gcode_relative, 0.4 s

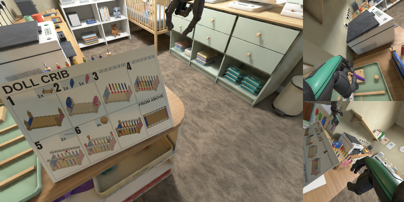R 647 33 300, 6 29 -96, 21 93 29, 34, tips 15 22 124, 24 71 125, 6 71 125, -10 40 66, -21 39 60. L 420 648 245, 0 1 -100, -48 -88 -1, 3, tips 17 -33 106, 18 -57 108, 7 -45 63, -11 -43 56, -22 -42 51. Base. Head 11 34. Camera 171 18 456, 68 16 -71, 19 -98 -4

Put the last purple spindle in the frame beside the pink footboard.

T1 G91 G1 X0.0 Y0.0 Z0.0 A0.0 B0.0 C0.0 S33.5
T2 G91 G1 X57.5 Y-77.1 Z5.4 A0.2 B-0.2 C-9.5 S0.0
